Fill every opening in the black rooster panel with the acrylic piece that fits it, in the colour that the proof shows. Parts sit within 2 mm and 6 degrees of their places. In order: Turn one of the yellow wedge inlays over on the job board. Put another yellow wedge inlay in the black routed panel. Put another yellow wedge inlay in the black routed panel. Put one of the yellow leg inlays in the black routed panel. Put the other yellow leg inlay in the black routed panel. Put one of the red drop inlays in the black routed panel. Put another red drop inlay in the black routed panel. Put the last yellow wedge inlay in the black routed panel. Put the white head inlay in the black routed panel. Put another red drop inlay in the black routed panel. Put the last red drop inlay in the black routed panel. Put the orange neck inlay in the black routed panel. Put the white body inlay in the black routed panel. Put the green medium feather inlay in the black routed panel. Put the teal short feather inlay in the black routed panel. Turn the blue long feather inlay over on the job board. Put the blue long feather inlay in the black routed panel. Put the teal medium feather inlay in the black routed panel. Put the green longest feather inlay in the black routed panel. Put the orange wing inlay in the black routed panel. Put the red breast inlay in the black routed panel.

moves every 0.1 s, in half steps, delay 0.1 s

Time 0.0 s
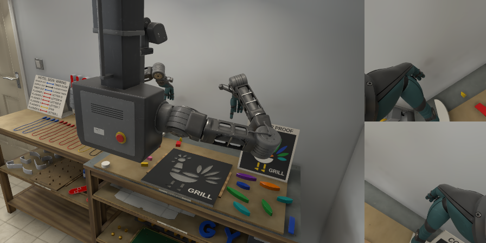C523 R577615559500600500542500591096t515488623i521606624m504606625r487607622e585605456 L486619611500600500458500409096t515512623i521394624m504394625r487393622e389600598

hold
R500496500 L500498500
R500490500e500490500 L500490500e500490500
R500478500e500476500 L500478500e500478500
R500466500e500464497 L500466500e500466500
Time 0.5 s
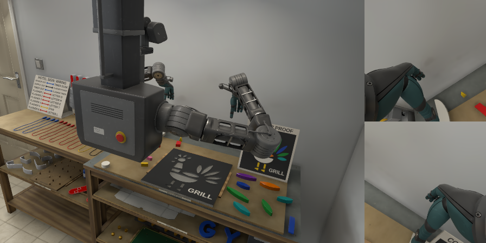C523 R577613559500600500542500591096t515488623i521606624m504606625r487607622e585603457 L486617610500600500458500409096t515512623i521394624m504394625r487393622e389598598

R500458500e500458500 L500458500e500458500
R500450500e500456503 L500450500e502452501
R500450500e501460506 L500450500e502454501
R500454500e501464506 L500454500e503460500
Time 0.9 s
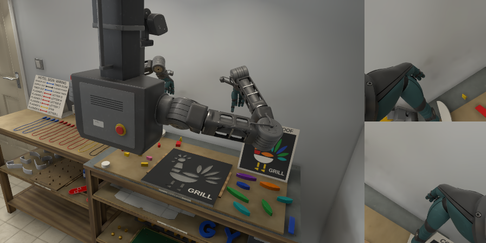C523 R577603559500600500542500591096t515488623i521606624m504606625r487607622e585594457 L486607611500600500458500409096t515512623i521394624m504394625r487393622e389589598

R500462500e499464502 L500460500e500464500
R500460500e498458499 L500460500e500460500
R500454500e500452500 L500454500e500452500
R500456500e500454500 L500456500e500454500
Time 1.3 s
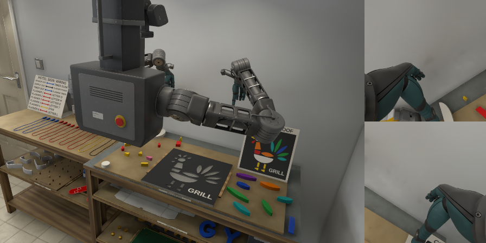C523 R577594559500600500542500591096t515488623i521606624m504606625r487607622e585586457 L486599610500600500458500409096t515512623i521394624m504394625r487393622e389580598

R500456500e500456500 L500456500e500456500
R500456500e500456500 L500456500e500456500
R500456500e500454500 L502456501e500456500
R500458500e500456500 L502458501e500456500
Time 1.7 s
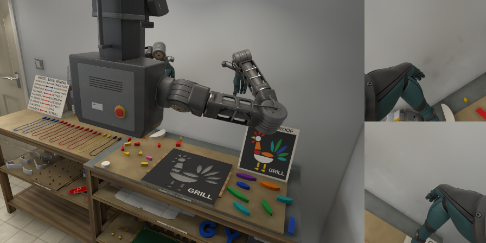C523 R577585559500600500542500591096t515488623i521606624m504606625r487607622e585577457 L486589611500600500458500409096t515512623i521394624m504394625r487393622e389571598

R500460500e500458500 L500460500e500458500
R500458500e500458500 L500458500e500458500
R500458500e500458500 L500458500e500460500
R500458500e500458500 L500458500e500458500
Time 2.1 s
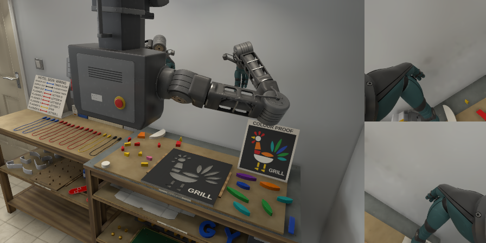C523 R577577559500600500542500591096t515488623i521606624m504606625r487607622e585568457 L486581611500600500458500409096t515512623i521394624m504394625r487393622e389563598

R500460500e500458500 L500462500e500460500
R500462500e500460500 L500460500e500460500
R500462500e500462500 L500462500e500462500
R500462500e500462500 L500460500e500462500
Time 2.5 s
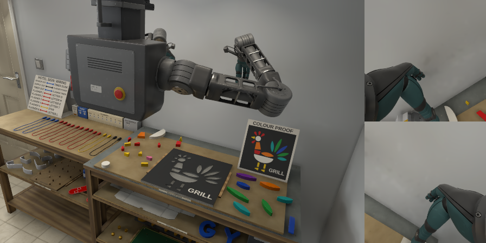C523 R577569559500600500542500591096t515488623i521606624m504606625r487607622e585560457 L487573611500600500458500409096t515512623i521394624m504394625r487393622e389554598

R500462500e500462500 L500464500e500462500
R500468500e500462497 L500468500e498464499
R500478500e498466493 L500478500e497472500
Re499480494 Le496484499
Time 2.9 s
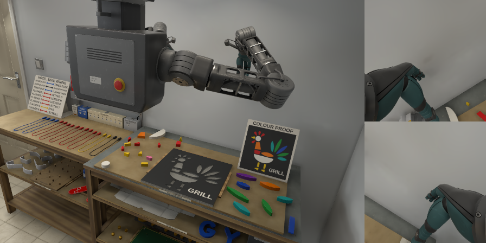C523 R577562559500600500542500591096t515488623i521606624m504606625r487607622e585552457 L487566611500600500458500409096t515512623i521394624m504394625r487393622e389547598

hold
hold
hold
L500498500
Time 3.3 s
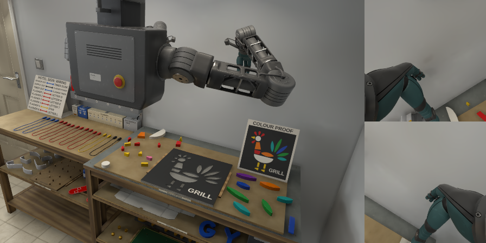C523 R577562559500600500542500591096t515488623i521606624m504606625r487607622e585552456 L486566611500600500458500409096t515512623i521394624m504394625r487393622e389547598

hold
B500504500
B500512500
B500523500
B500533500
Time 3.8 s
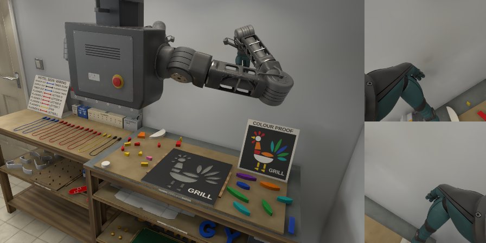C523 R573562561500600500542500591096t515488623i521606624m504606625r487607622e581552458 L483566612500600500458500409096t515512623i521394624m504394625r487393622e385547600

B500543500
B500551500
B500558500
B500563500
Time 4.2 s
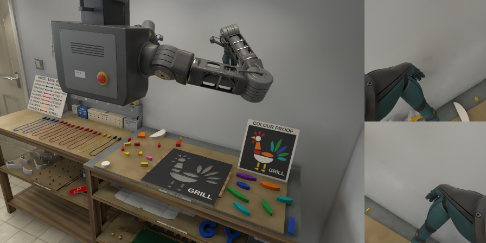C523 R555562569500600500542500591096t515488623i521606624m504606625r487607622e563552466 L464566621500600500458500409096t515512623i521394624m504394625r487393622e367547608

B500568500
B500571500
B500573500
B500573500
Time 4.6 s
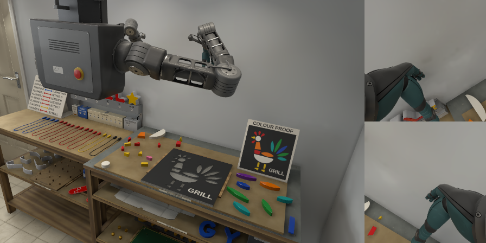C523 R529562581500600500542500591096t515488623i521606624m504606625r487607622e536552478 L438566632500600500458500409096t515512623i521394624m504394625r487393622e341547620

B500572500
B500569500
B500565500
B500560500
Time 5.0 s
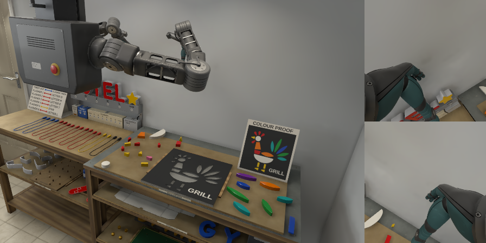C523 R503562593500600500542500591096t515488623i521606624m504606625r487607622e510552490 L412566644500600500458500409096t515512623i521394624m504394625r487393622e315547632

B500553500
B500545500
B500536500
B500527500
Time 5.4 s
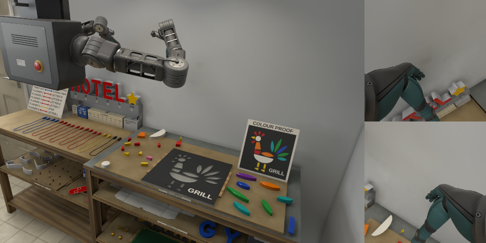C523 R485562601500600500542500591096t515488623i521606624m504606625r487607622e493552498 L394566652500600500458500409096t515512623i521394624m504394625r487393622e297547640

B500518500
hold
hold
hold
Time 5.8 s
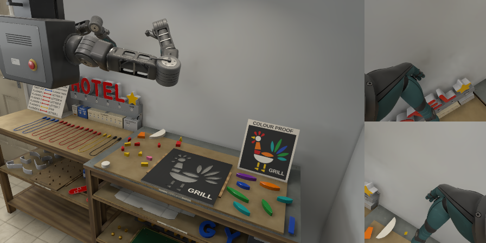C523 R481562603500600500542500591096t515488623i521606624m504606625r487607622e488552500 L390566654500600500458500409096t515512623i521394624m504394625r487393622e293547641

hold
hold
hold
hold
R500502500
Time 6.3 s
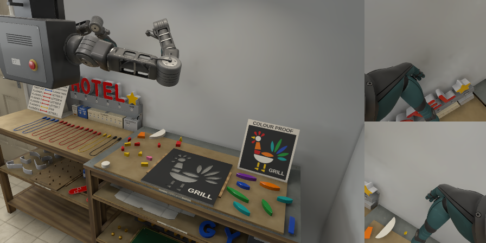C523 R481562603500600500542500591096t515488623i521606624m504606625r487607622e489552500 L390566654500600500458500409096t515512623i521394624m504394625r487393622e293547641

R500508497499502504500
R498518493497506510500
R497532488495510516500
R495546481491514521500
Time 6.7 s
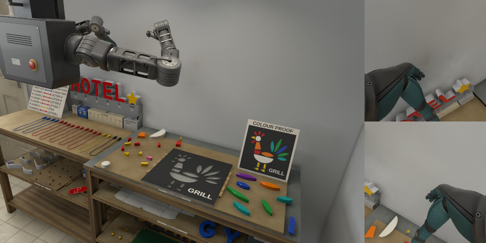C523 R480565602494600498545504589096t515488623i521606624m504606625r487607622e488551498 L390566654500600500458500409096t515512623i521394624m504394625r487393622e293547641

R493558474489518527500
R490568467487524533500
R490574461485530539500
R489578453481538544500
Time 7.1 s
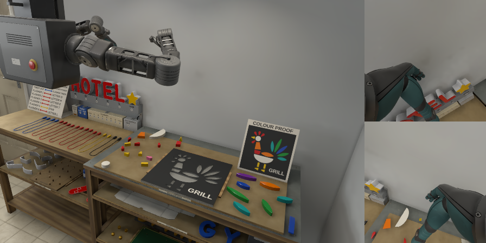C523 R477579595471595492556523580096t515488623i521606624m504606625r487607622e487548491 L390566654500600500458500409096t515512623i521394624m504394625r487393622e293547641

R486580446479544547500
R485580442476550547500
R486576440473558545500
R487572439470564545500e488440473
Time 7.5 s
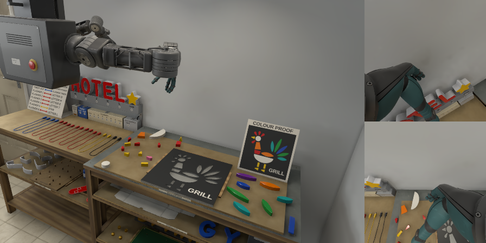C523 R473592585442581493565551556096t515488623i521606624m504606625r487607622e486541484 L390566654500600500458500409096t515512623i521394624m504394625r487393622e293547641

R488566437467568542500e489430481
R491562437463572540500e489424494
R496556441463576534500e489426504
R500554442461578530500e490428515
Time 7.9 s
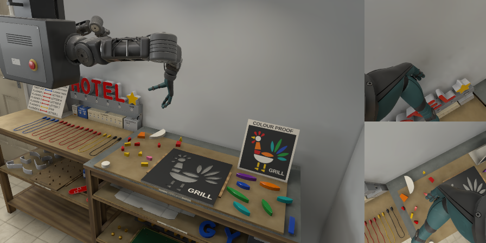C523 R470607572420559514559580500096t515488623i521606624m504606625r487607622e483524480 L390566654500600500458500409096t515512623i521394624m504394625r487393622e293547641

R505550445459580523500e492432527
R510548449458578518500e492432537
R513544451459576513500e491438547
R516540454461572510500e492444552
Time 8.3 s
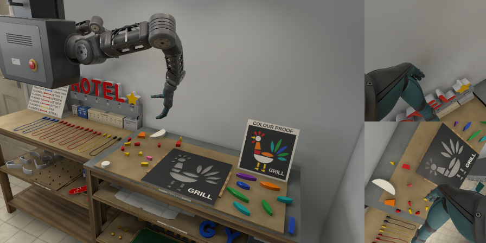C523 R471616562427556540533580449096t515488623i521606624m504606625r487607622e482510487 L390566654500600500458500409096t515512623i521394624m504394625r487393622e293547641

R518538458463566504500e494452556
R518536461466560501500e494462559
R518532464467554500500e494470556
R518528468471548498500e495476552
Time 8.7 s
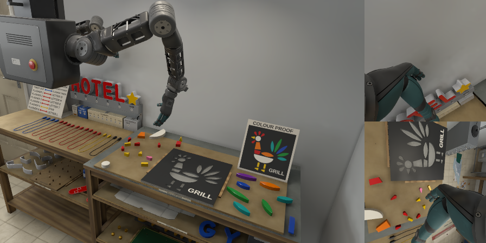C523 R475624554447566553502564423096t515488623i521606624m504606625r487607622e480502498 L390566654500600500458500409096t515512623i521394624m504394625r487393622e293547641

R514522473477540497500e495482545
R512518479481532495500e495486539
R509514482485524496500e497492530
R506510489491516498500e498494522
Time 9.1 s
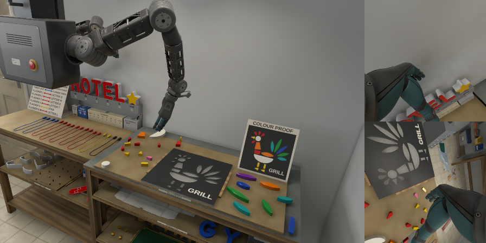C523 R478629549462575554484552416096t515488623i521606624m504606625r487607622e480499506 L390566654500600500458500409096t515512623i521394624m504394625r487393622e293547641

R504504495496508499500e499496512
R501502498
hold
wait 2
R498502503502502501500
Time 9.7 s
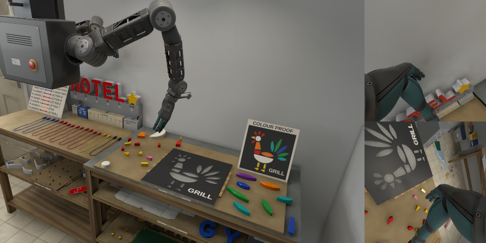C523 R479630549465577554481550416096t515488623i521606624m504606625r487607622e479499508 L390566654500600500458500409096t515512623i521394624m504394625r487393622e293547641

R490506510503504502500
R481512518506508505500
R473518525509514507500
R467522532513518510500
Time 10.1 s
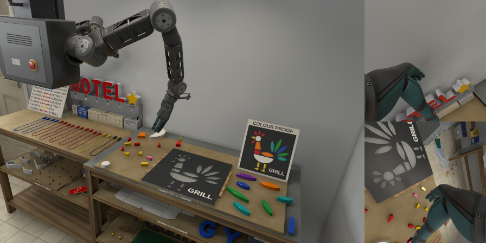C523 R476631551465574557476552418096t515488623i521606624m504606625r487607622e481502506 L390566654500600500458500409096t515512623i521394624m504394625r487393622e293547641

R460524538516524512500
R455524544517528514500e517542478
R452522551518534516500
R451520556518538519500
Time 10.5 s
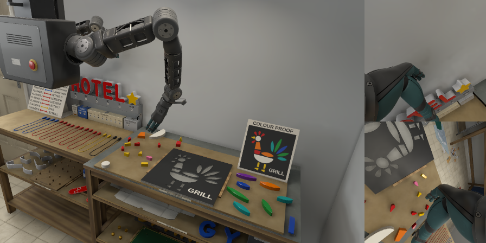C523 R468635560471564571458558430096t515488623i521606624m504606625r487607622e485511502 L390566654500600500458500409096t515512623i521394624m504394625r487393622e293547641

R451518556518542522500
R454516558517548524500e512572461
R459510559516554525500
R466508557515558527500
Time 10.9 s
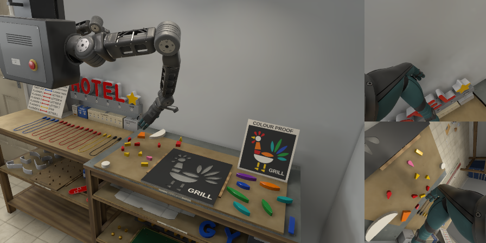C523 R459638573487552585430556455096t515488623i521606624m504606625r487607622e487525493 L390566654500600500458500409096t515512623i521394624m504394625r487393622e293547641

R472504552512560530500
R480504545508564532500
R490504538506566535500
R496504528502568537500
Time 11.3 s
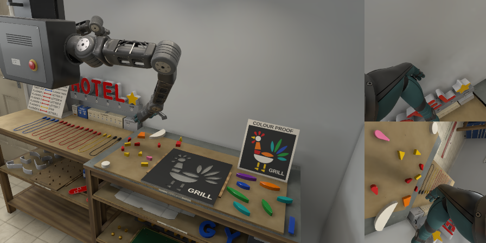C523 R456638582512546588410543490096t515488623i521606624m504606625r487607622e486539484 L390566654500600500458500409096t515512623i521394624m504394625r487393622e293547641

R505506517499568537500
R510510503495568539500
R512512494493568541500
R512516484491566544500
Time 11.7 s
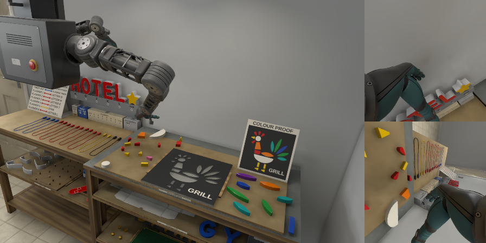C523 R458639586539554574408519535096t515488623i521606624m504606625r487607622e479556472 L390566654500600500458500409096t515512623i521394624m504394625r487393622e293547641

R511520473490564545500
R510522465488562544500e425566443
R505522458487560543500e418562446
R500522454485556542500e419554451
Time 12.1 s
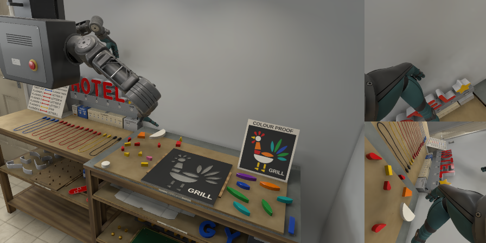C523 R461644579548575545435496576096t515488623i521606624m504606625r487607622e462573458 L390566654500600500458500409096t515512623i521394624m504394625r487393622e293547641

R497522449485552542500e419544457
R492520448485548542500e421538461
R488520447486546540500e423530465
R486516450489542537500e425526472
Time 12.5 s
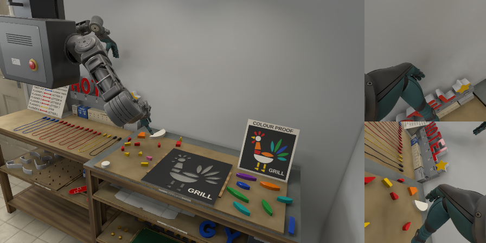C523 R460649568535592520469491595096t515488623i521606624m504606625r487607622e446581450 L390566654500600500458500409096t515512623i521394624m504394625r487393622e293547641

R483514454488536534500e429520474
R483512456491532531500e435516479
R482510461492528527500e442512483
R482508465491524524500e450510486
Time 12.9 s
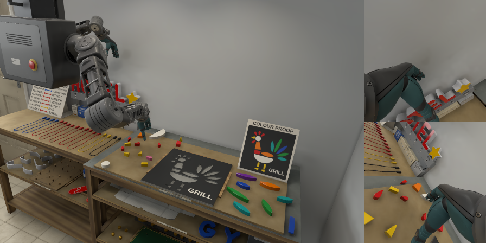C523 R456652558516599507497494600096t515488623i521606624m504606625r487607622e432584445 L390566654500600500458500409096t515512623i521394624m504394625r487393622e293547641

R484504472494518521500e459506491
R489502479495514516500e467504494
R491502483496512512500e475504496
R495500491497508508500e484504498
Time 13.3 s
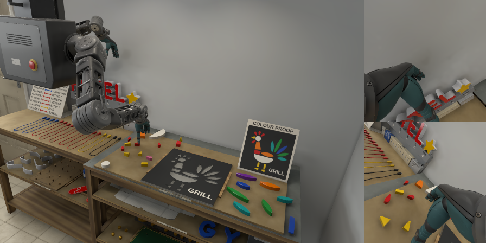C523 R453653552503600501510499600096t515488623i521606624m504606625r487607622e425585444 L390566654500600500458500409096t515512623i521394624m504394625r487393622e293547641

hold
R500500500
hold
hold
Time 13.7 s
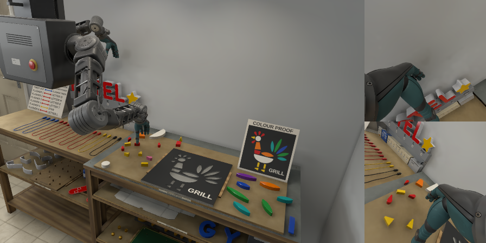C523 R452653551500600500512500599096t515488623i521606624m504606625r487607622e424585444 L390566654500600500458500409096t515512623i521394624m504394625r487393622e293547641

hold
Rm500498500
Ri498500500m500481499r500489501
Ri496500500m500456485r500458494
Ri495500500m502446462r502437467
Rm502460457r503451448
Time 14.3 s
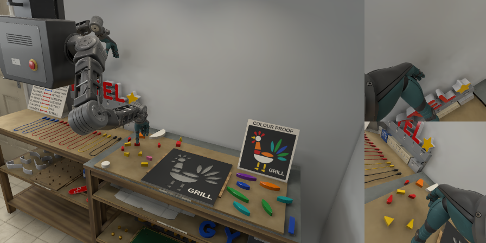C523 R452653551500600500512500599085t515488623i518605624m504571616r487575619e424585444 L390566654500600500458500409096t515512623i521394624m504394625r487393622e293547641

Ri498500500m502484470r502480459
Rr501497480
Rm500499494r500499493
Rt500501500i500499500m500500496r500500495
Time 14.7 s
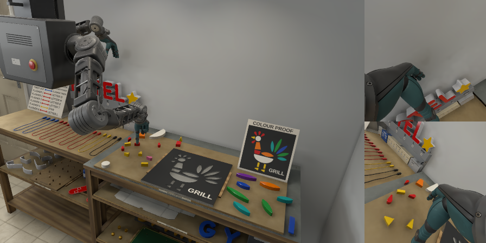C523 R452653551501600500512500599072t515488623i515605624m506544577r490540569e424585444 L390566654500600500458500409096t515512623i521394624m504394625r487393622e293547641

Rt500512501i500489501m500500497
Rt500515501i500487501
R501510498t500514501i500485501
R503528500t500513500i500486500
